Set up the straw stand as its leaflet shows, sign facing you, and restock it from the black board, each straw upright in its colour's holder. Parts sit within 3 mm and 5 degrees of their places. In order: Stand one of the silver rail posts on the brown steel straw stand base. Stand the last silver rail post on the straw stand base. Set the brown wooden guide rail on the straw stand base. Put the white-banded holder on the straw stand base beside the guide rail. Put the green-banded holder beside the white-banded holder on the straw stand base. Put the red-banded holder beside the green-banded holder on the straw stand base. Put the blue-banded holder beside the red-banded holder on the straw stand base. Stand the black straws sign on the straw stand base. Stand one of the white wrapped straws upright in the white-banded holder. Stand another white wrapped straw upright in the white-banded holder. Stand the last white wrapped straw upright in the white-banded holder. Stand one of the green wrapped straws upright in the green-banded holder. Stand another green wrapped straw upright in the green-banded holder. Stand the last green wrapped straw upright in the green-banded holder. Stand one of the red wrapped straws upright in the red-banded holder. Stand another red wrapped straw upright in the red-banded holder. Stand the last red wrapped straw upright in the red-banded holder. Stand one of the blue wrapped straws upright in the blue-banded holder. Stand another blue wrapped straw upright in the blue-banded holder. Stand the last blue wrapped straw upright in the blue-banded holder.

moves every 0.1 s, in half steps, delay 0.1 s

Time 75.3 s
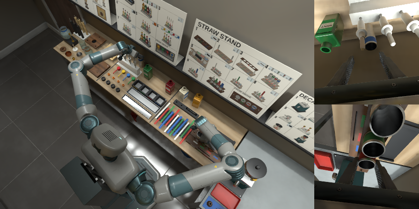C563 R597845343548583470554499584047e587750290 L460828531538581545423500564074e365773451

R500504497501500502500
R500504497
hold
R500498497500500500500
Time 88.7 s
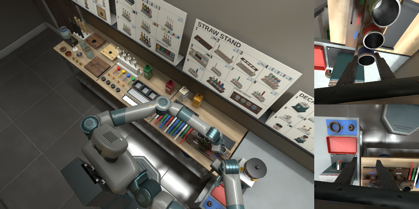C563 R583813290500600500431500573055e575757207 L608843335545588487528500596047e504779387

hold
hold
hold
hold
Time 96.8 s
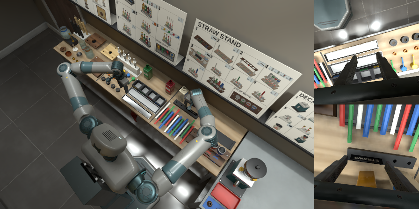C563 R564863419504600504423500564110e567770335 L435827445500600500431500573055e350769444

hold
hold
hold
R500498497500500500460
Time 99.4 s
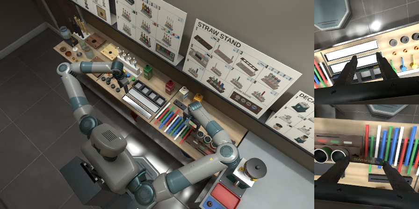C563 R556837375503600499429503570099e581743302 L435827445500600500431500573055e350769444

R565530348506494498500
R583544353509490495500e538536328
R593554360512488495500e528546323
R592560380510488494500e518550345
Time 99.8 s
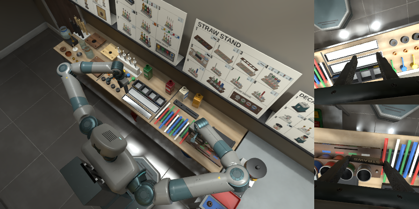C563 R565842352504600503427501568099e589746277 L435827445500600500431500573055e350769444

R584560410510490494500e510548379
R565554444
R546546480
R527532498
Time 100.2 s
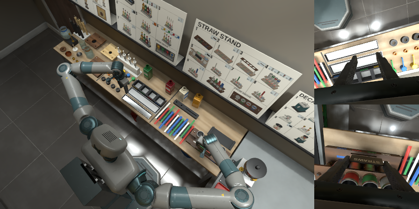C563 R578851338506599508423499564099e591753256 L435827445500600500431500573055e350769444

hold
R505506503
hold
hold
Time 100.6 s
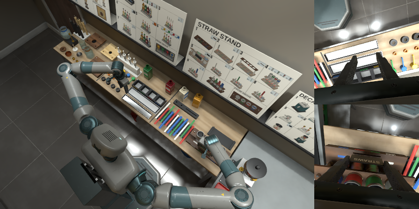C563 R581854339507599508423500564099e591755255 L435827445500600500431500573055e350769444

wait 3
R499500498
R499504498502500499500
R499508498
R499512498
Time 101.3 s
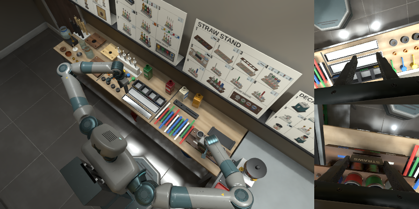C563 R581854339507599509423500564099e591755255 L435827445500600500431500573055e350769444

R499514498502500499500
R499514498
R500514500
R500514500502500499500
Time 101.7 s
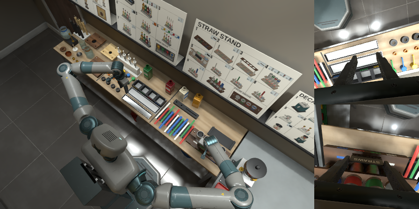C563 R581857339508599509423500564099e591757256 L435827445500600500431500573055e350769444

R499514498
R499514498
R499514498
R499514498
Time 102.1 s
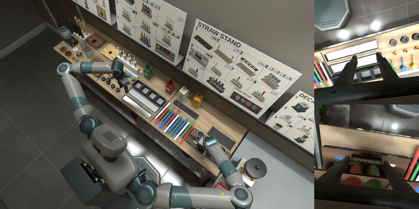C563 R581859339508599510423500564099e592758256 L435827445500600500431500573055e350769444

R500514497
R500514497
R500514497
R499514498
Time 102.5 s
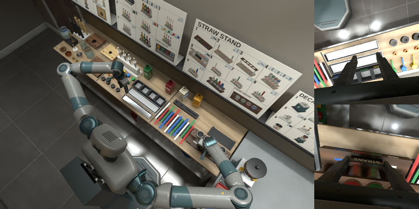C563 R581862339508599510423500564099e592759257 L435827445500600500431500573055e350769444

R499516498
R499514498
hold
hold
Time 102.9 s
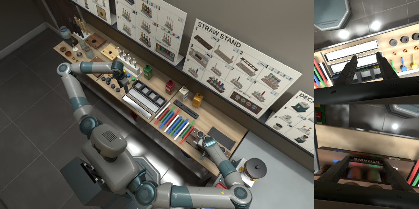C563 R581864339508599510423500564099e592761257 L435827445500600500431500573055e350769444

hold
R499500498
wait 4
R499498498
hold
hold
hold
R499498498500500500513
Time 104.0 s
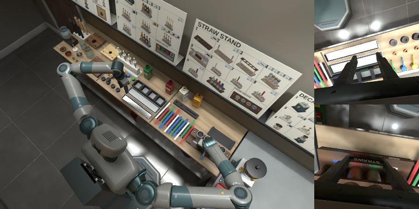C563 R581864339508599510423500564099e592761257 L435827445500600500431500573055e350769444

hold
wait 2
R500488497
R499464496
R492434494
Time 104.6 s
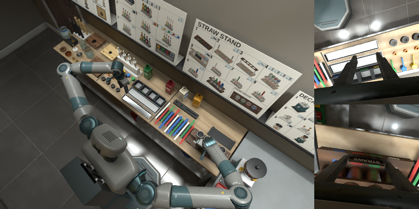C563 R580864339508599510423500564112e592761257 L435827445500600500431500573055e350769444

R476404494498502501500
R457382492497504503500e488438489
R438366492494506505500e484424500
R423358492492508506500e482418507
